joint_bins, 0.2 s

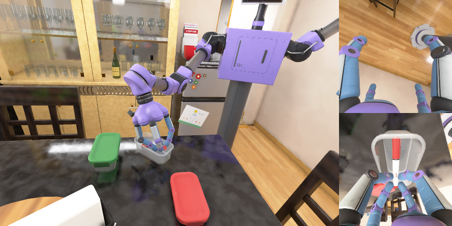R joints 48 24 63 92 -134 -66, 726 -396 68, 16 38 -91, -40 87 29, 22, tips 0 -21 178, 21 1 177, 1 21 177, -20 -1 177. L joints -1 138 117 -69 83 -95, 444 406 292, 0 0 -100, 0 -100 0, 195, tips 0 110 179, 110 0 179, 0 -110 179, -110 0 179. Camera 1229 -282 494, -87 -15 -48, -21 98 7

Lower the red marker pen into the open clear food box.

128 128 128 128 127 129 28 127 123 130 134 131 130 131 134 130 123 125 130 128 128 128 128 128 128 255 128 128 128 128 128 128 128 128 128 128 128 128
